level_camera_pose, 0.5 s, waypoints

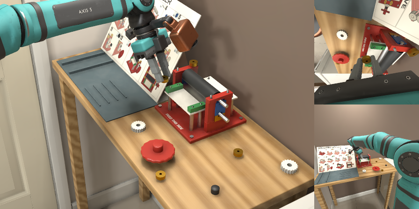R 15 696 1145, 34 90 -26, 60 1 80, 25. Base. Camera 837, 0 57 82, 100 0 0
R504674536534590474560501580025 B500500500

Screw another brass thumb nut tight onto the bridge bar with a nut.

R514671553541591489526500597013
